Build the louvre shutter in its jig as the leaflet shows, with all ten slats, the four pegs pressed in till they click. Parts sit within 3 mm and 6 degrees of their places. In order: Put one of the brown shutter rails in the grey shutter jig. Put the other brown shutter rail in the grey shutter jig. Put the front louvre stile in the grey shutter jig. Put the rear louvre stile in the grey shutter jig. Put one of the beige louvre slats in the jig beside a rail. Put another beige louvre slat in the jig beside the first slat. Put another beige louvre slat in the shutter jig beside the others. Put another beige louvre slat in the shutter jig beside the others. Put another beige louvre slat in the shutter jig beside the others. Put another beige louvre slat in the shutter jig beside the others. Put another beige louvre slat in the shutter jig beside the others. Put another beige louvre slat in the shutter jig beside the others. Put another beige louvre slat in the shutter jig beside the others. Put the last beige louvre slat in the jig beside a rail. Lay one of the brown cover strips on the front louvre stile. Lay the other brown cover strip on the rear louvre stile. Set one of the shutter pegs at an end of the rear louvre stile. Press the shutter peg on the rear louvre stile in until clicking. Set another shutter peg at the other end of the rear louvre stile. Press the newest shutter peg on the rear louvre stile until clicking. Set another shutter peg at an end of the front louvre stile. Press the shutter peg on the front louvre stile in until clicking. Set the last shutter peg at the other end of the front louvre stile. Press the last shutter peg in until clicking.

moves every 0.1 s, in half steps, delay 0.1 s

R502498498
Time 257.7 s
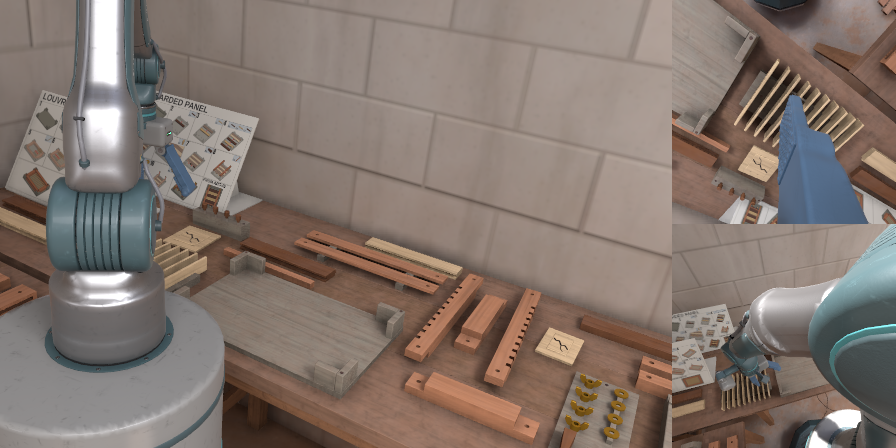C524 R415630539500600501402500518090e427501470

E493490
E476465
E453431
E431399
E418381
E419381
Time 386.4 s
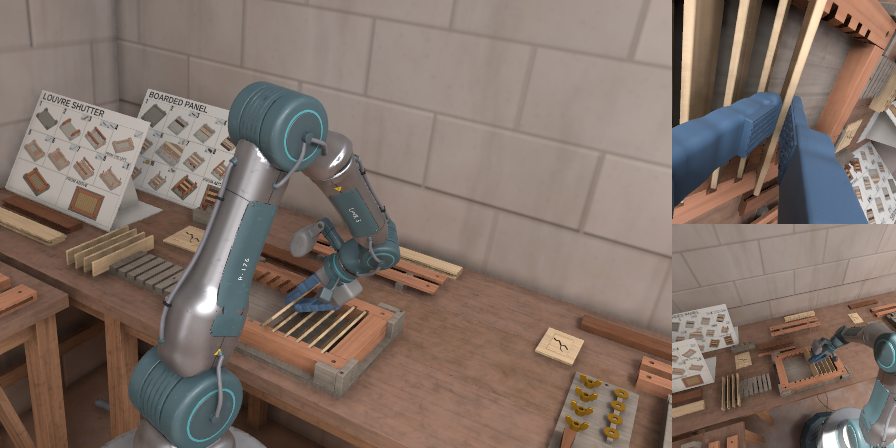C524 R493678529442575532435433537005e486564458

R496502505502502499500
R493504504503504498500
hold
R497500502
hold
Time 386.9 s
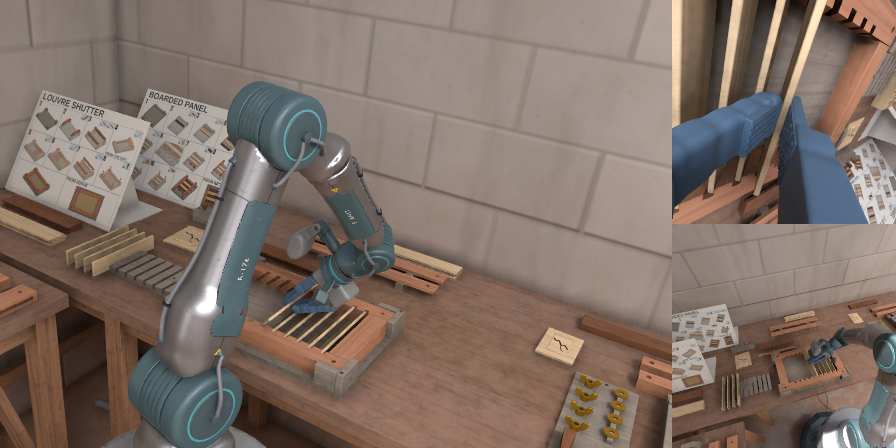C524 R492679530443575534435433537005e485564458

hold
R500498500499500498510
R500498500499500498503
R497498499
hold
hold
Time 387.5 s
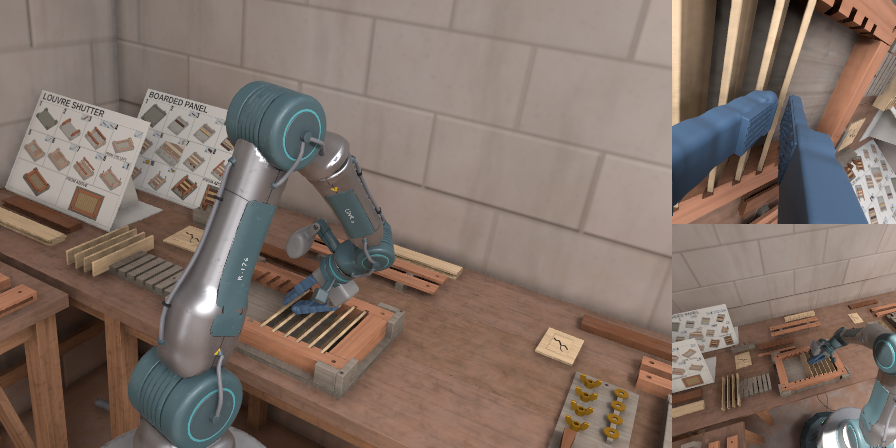C524 R492679531443575534435434538008e485564458

hold
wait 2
R504472495
R504450495500500500506
R473454509498500492500
R433476528493500488500
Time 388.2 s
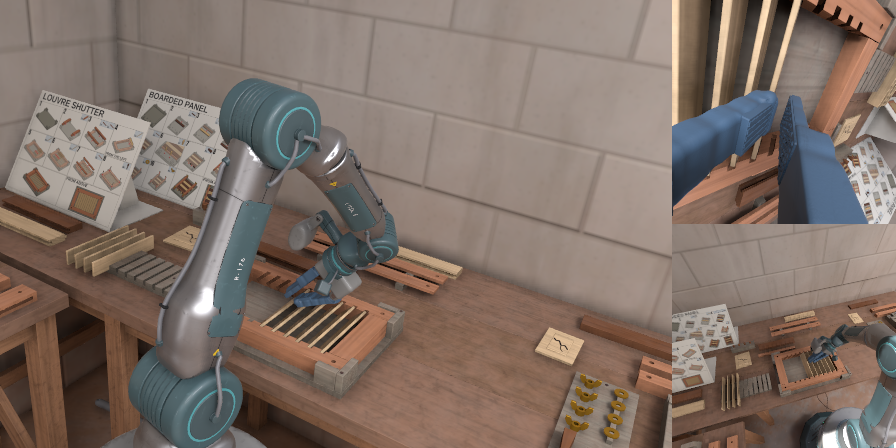C524 R493673530444575534435434538008e483563456

R406492541491500484500
R403502545490500483500
R402506543490500483500
R403506545493500483500
R402504543493500483500
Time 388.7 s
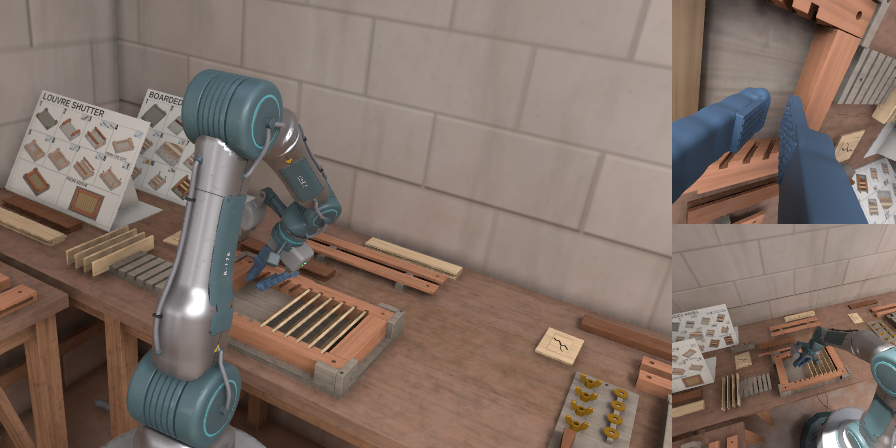C524 R467673542457586526425450543014e469560454

R403504544491500484500
R402504545491500484500
R403506544492500486500
R403506544494500485500
R405506543493500483500
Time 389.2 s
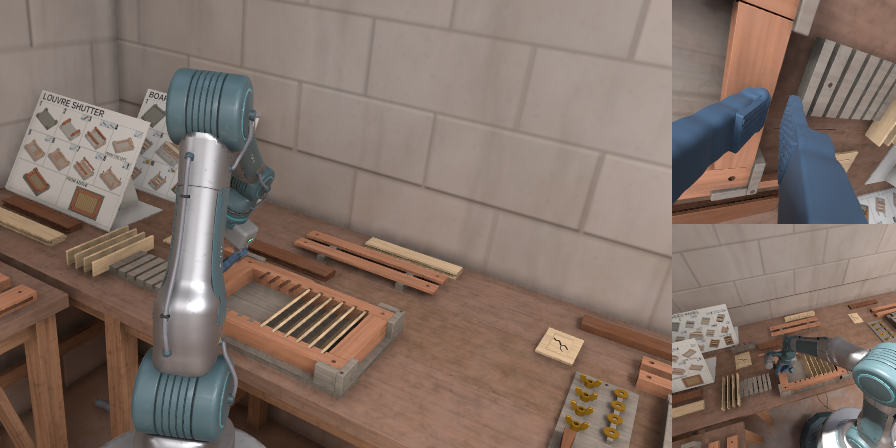C524 R442675554470594519419465547014e461562463

R403506544491500484500
R403506544491500484500
R406506545491500484500
R405504543494500485500
R407504542494500485500
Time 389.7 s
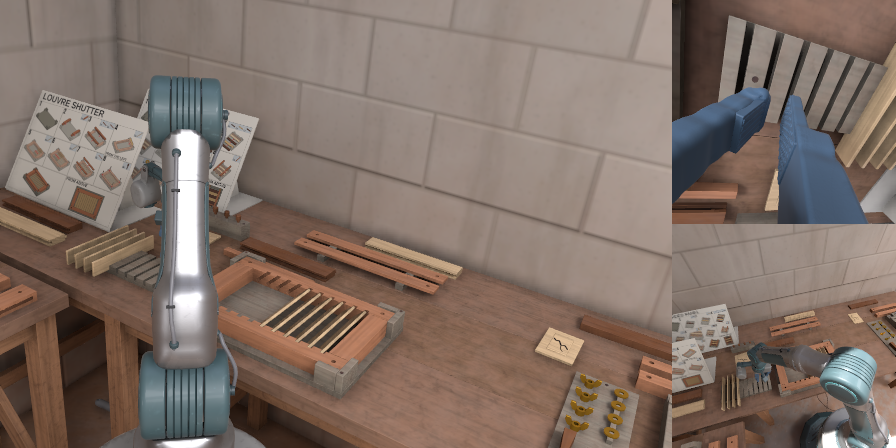C524 R416677566485598510415482549014e448570478

R407504542492500486500
R409504543492500486500
R416504539492500486500
R434502529494500490500
R454500520496500493500
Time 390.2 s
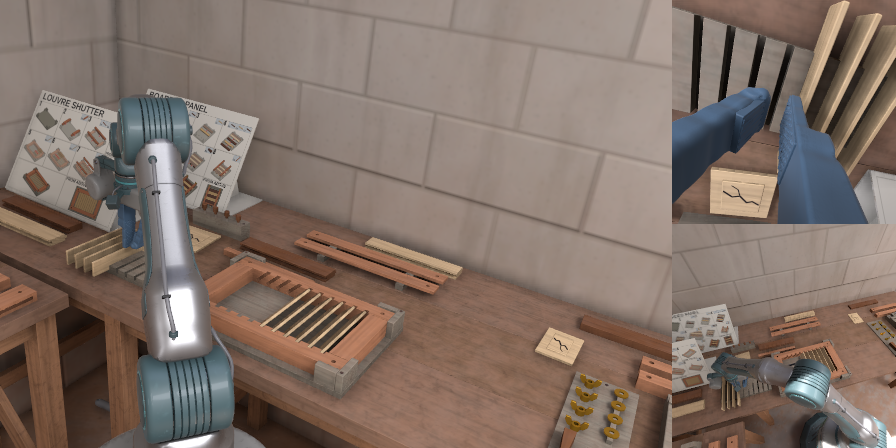C524 R394678576498600502413497550014e433583493

R478498510
hold
hold
hold
hold
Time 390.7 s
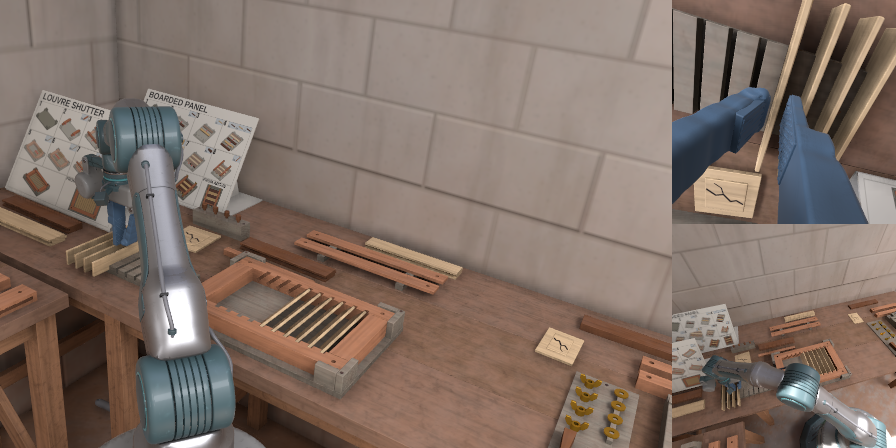C524 R391678578499600502413499550014e430586495

hold
hold
R503496498
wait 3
R501502497
R502510499
R502522499
